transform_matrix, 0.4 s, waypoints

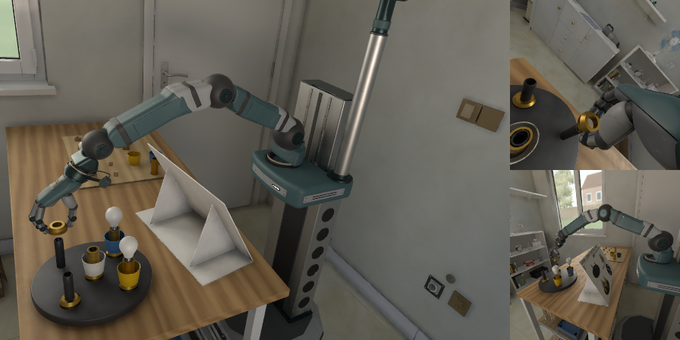R 807 51 161, 0 0 -100, 100 5 0, 40, tips 15 18 124, 21 74 125, 4 73 125. Base. Camera 878 967 796, -53 -73 -44, -84 52 14
matrix: -0.052 0.999 -0.002 0.807 0.999 0.052 -0.003 0.051 -0.003 -0.002 -1.000 0.161; gripper: 0.040; thumb: 0.015 0.018 0.124; index: 0.021 0.074 0.125; middle: 0.004 0.073 0.125
base: 0.000 0.000 0.000

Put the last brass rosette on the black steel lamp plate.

matrix: -0.051 0.998 -0.037 0.809 0.999 0.051 0.002 0.052 0.004 -0.037 -0.999 0.094; gripper: 0.026; thumb: 0.016 0.034 0.121; index: 0.020 0.063 0.123; middle: 0.004 0.067 0.123
